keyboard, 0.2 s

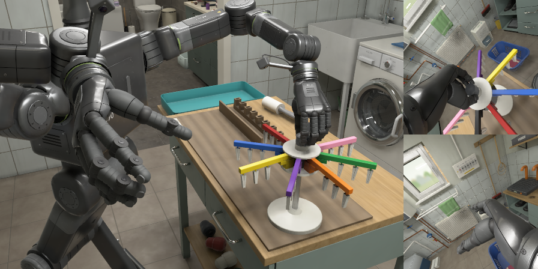R -49 218 366, 84 42 -34, -34 -8 -94, 96, tips 15 -12 123, 21 106 124, 4 106 125, -13 107 122, -28 104 102. L 237 464 842, 0 100 0, -9 0 100, 26, tips 16 -27 124, 21 -68 126, 4 -68 125, -13 -62 121, -28 -64 110. Base. Camera 724, -1 47 88, 100 3 0

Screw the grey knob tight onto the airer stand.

L> e20 x15 thumb 0 -2 0
